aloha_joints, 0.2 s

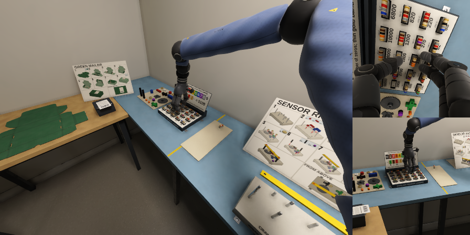R joints 117 6 -118 83 -67 32 17, 822 94 85, -4 3 -100, -86 50 5, 35, tips 0 -30 177, 15 29 178, -15 28 178. Torso joints 533. Camera 142 11 540, 77 13 -62, 16 -99 0
[2.036, 0.105, -2.064, 1.450, -1.164, 0.555, 0.293, 0.23, 0.000, -0.030, 0.177, 0.015, 0.029, 0.178, -0.015, 0.028, 0.178, 0.533]

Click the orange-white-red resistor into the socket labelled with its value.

[2.083, 0.182, -2.121, 1.559, -1.122, 0.553, 0.098, 0.23, 0.000, -0.030, 0.177, 0.015, 0.029, 0.178, -0.015, 0.028, 0.178, 0.534]
